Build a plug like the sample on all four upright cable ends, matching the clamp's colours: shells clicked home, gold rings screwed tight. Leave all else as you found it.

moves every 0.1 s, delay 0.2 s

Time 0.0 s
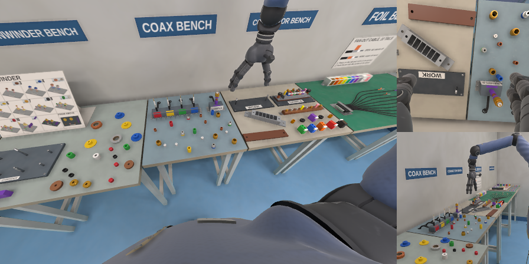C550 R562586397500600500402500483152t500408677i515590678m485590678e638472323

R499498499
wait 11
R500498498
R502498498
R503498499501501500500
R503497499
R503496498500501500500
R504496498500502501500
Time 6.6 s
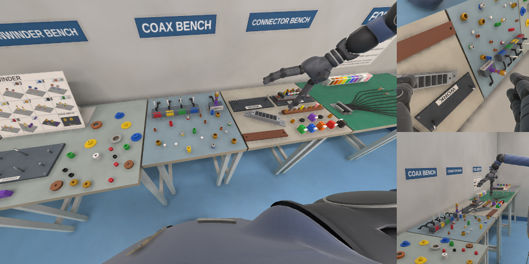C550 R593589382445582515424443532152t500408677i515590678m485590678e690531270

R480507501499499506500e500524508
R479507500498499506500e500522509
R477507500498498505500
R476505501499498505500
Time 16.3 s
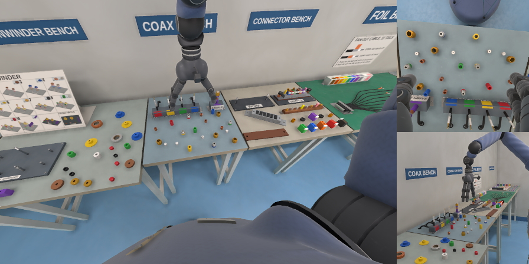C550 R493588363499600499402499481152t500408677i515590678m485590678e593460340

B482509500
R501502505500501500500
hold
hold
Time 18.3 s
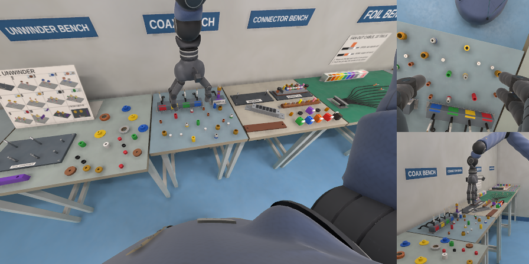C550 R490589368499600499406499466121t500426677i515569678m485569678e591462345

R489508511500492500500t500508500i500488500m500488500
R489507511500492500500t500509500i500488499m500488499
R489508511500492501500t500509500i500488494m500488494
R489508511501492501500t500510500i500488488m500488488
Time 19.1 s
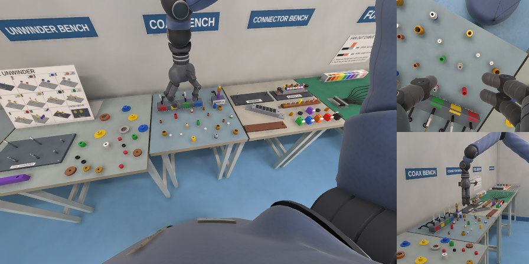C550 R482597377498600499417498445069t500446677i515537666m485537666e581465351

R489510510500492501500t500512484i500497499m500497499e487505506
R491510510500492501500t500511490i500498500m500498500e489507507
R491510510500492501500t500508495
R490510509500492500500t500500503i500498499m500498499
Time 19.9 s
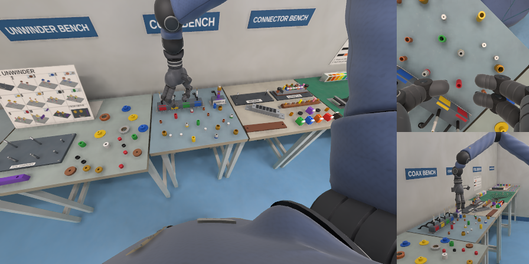C550 R474606387498600497431496427036t500468661i515526659m485526659e570470356

R492512508500492501500
R492513508500493500500
R492513507500493500500
R492513507500492500500e492516511
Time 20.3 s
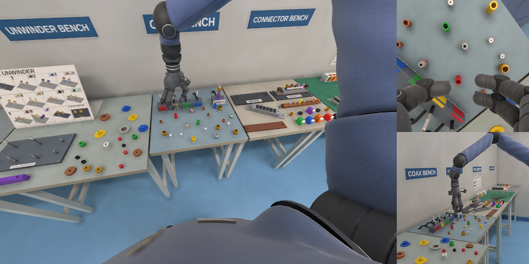C550 R470611391497600496440495420034t500471659i515527660m485527660e565473359

R493514506500492501500e497523514
R494515506500492501500e497521513
R494514505500492501500
R494513503500492500500
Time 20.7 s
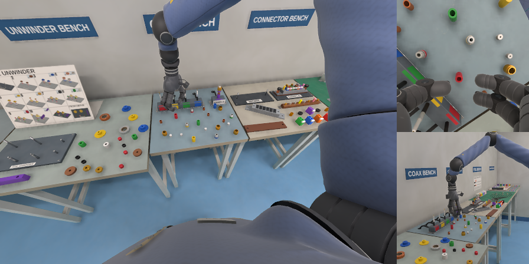C550 R468617394498600495450495414034t500471659i515527660m485527660e562479363

R495513502500493500500
R497511502500496500500
R498510502
R499509500
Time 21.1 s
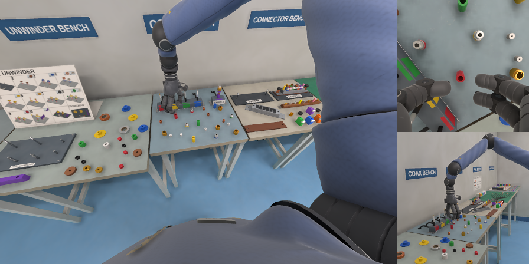C550 R466624396498600494460494409034t500471659i515527660m485527660e559484366

R499508500501500500500
R499506499
R499505499
R499503499
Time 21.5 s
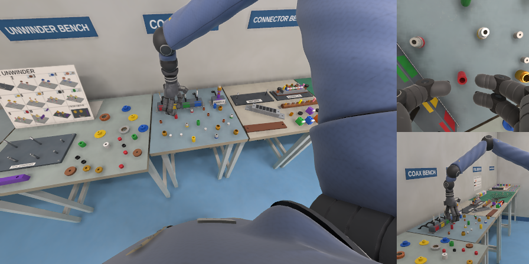C550 R465628397498600494461494408034t500471659i515527660m485527660e557487367

R499502499
hold
hold
hold
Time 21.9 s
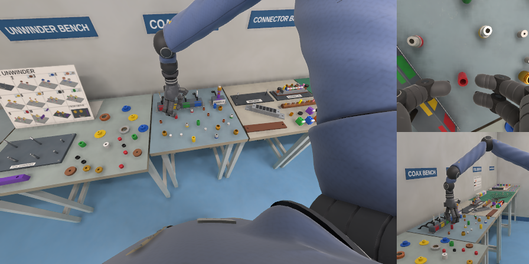C550 R465630397498600495461494408034t500471659i515527660m485527660e557488368

R499506499t500506500i500495500m500495500e502513506
R499513500e505524511
R499517500i500495500m500495500e504526512
R498514500t500503500i500495500m500495500e500517508
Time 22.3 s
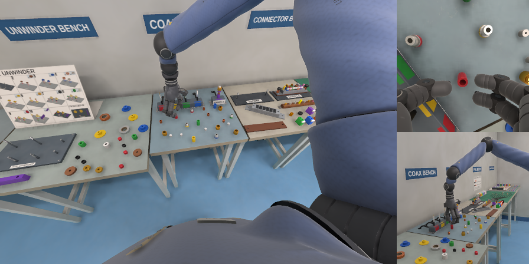C550 R465632397498600495461494408029t500474659i515525660m485525660e557489369

R499511498t500502500i500495500m500495500e498511505
R499507498t500503500i500495500m500495500e498507503
Rt500503500i500495500m500495500
Rt500504500i500495500m500495500
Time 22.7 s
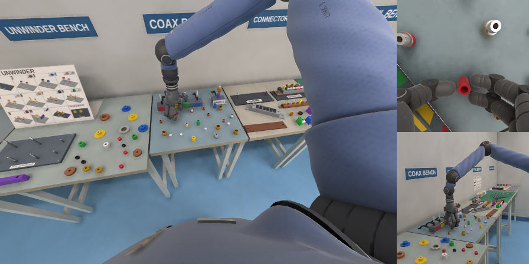C550 R465638397498600495461494408019t500478659i515519660m485519660e558497372

Rt500504500i500495500m500495500
Rt500504500i500495500m500495500
Rt500499500i500495500m500495500
Rt500502499i500498499m500498499
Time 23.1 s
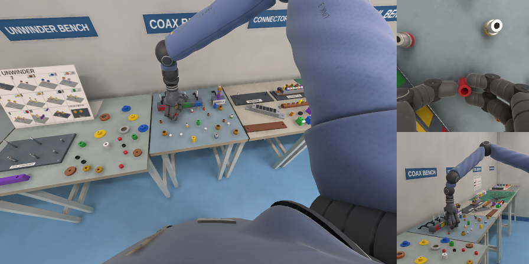C550 R465639397498600495461494408010t500482659i515514660m485514660e558497372

Rt500507496i500496497m500496497
Rt500512493i500493495m500493495
R499498499t500512493i500492495m500492495
R499488499t500511494i500491495m500490495
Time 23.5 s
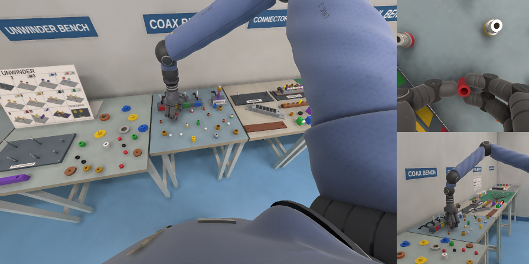C550 R465639397498600495461494408006t500483658i515512660m485511660e558497372

R499475500
R495461503499500500500
R490452506i500490495e497477489
R482451511499500500500e487477489
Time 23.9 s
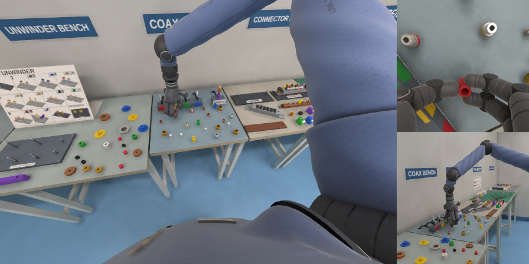C550 R465632397498600495461494408005t500484658i515511659m485511659e559494371

R475455516499500500500e479481490
R468461522
R465467525499500500500
R464474525499500500500
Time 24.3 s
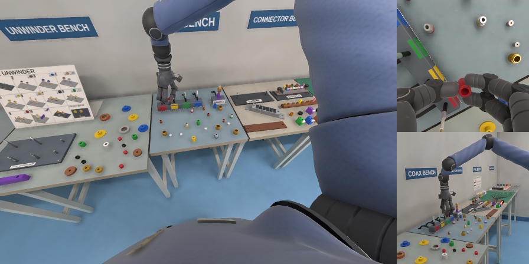C550 R457613403497600493461492408005t500484658i515511660m485511659e555485367

R467481522499500501500
R474488517
R483493512
R491497505
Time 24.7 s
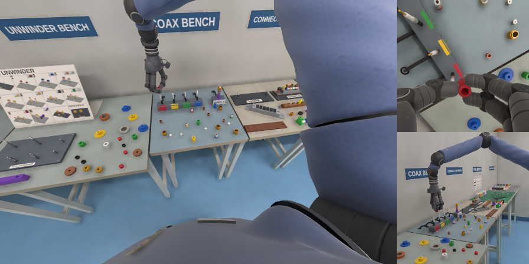C550 R443603413496599491461490408004t500484658i515511660m485511659e540483364

hold
hold
hold
R502500502
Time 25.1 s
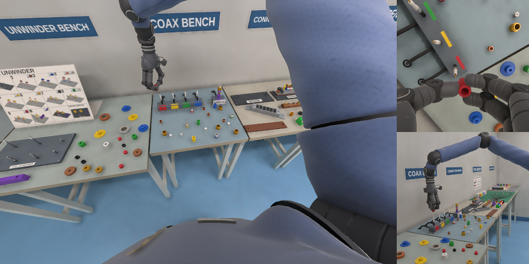C550 R440602416496600491461490408004t500484658i515511660m485511659e534484364

R504502505
R505504505
R504505504
R502504502
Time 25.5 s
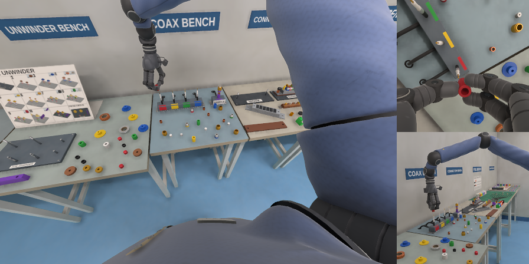C550 R441603417496600491461490408004t500484658i515511660m485511659e535484364

R500504500
R499505499e495503501
R499507498e495505502
R499509498
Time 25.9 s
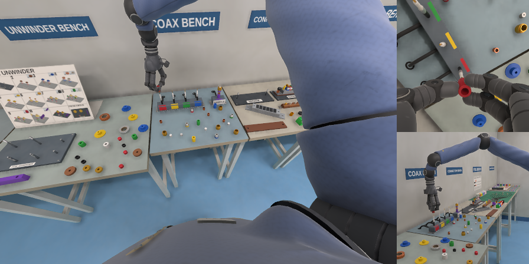C550 R442606418496600491461490408004t500484658i515511660m485511659e535486365

R500513499
R500515499
R499518499
R499519498
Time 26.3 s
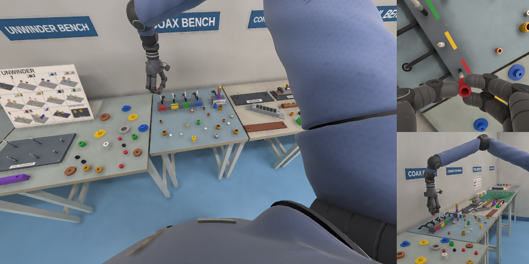C550 R442611418496600491461490408004t500484658i515511660m485511659e535488366

R499521499
R499521499
R499521498
R500521498
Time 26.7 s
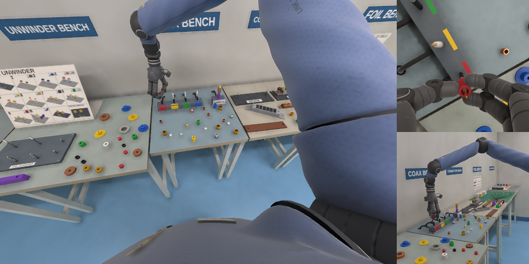C550 R442619418496600491461490408004t500484658i515511660m485510659e535493369

R500519499e495512505
R500515499
R499510499
R499506498
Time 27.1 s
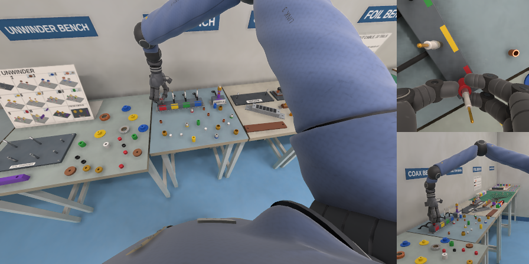C550 R442628418496600491461490408004t500484658i515511660m485510659e534498371

R499505499
hold
hold
R500504498t500510495m500492497
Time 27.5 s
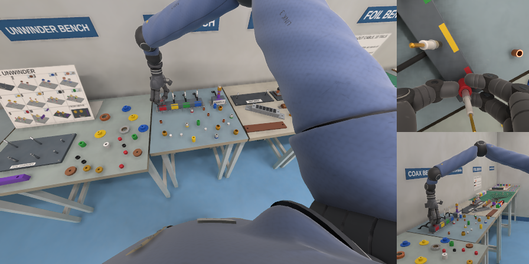C550 R442630419496600491461490408004t500484657i515512660m485510658e533499372

hold
Rt500508497i500492496m500494498
R499502498t500503499i500497499m500498500
R499500498t500499500i500501500m500501500
R499499499t500498500i500502500m500502500
R500499499t500496500i500504500m500503500
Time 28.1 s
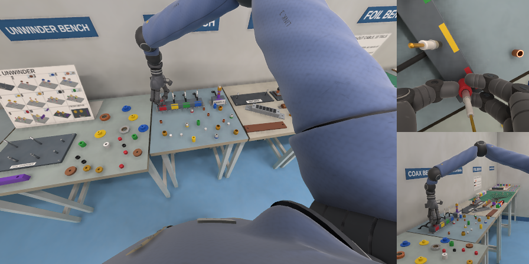C550 R442630419496600491461491408004t500484658i515512660m485510658e533499372

R500498498t500496500i500505500m500504500
R499496498t500491500i500512500m500513501
R499490498t500494501i500512501m500514502
R500481499i500507501m500510502
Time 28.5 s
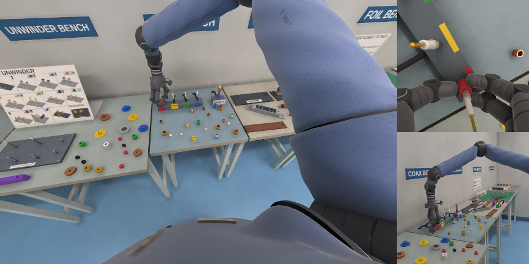C550 R442630418496600491461490408011t500480658i515515660m485513658e534499371

R500471499i500502500m500503501
R500464499i500499500m500499500
R499465499
R499469499
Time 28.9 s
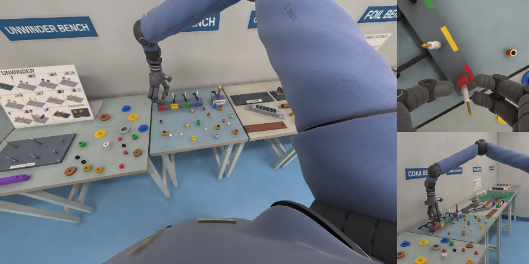C550 R442623418496600491461490408029t500474658i515525660m485525660e535495370

R499477499e495488493
R499483499
hold
R499496499
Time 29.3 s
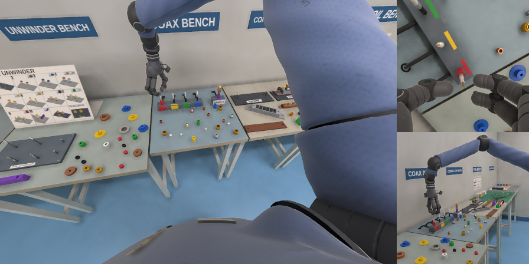C550 R442611418496600491461490408028t500474659i515524660m485524660e535488367

hold
hold
R505494491t500497500i500503500m500503500
R512490483
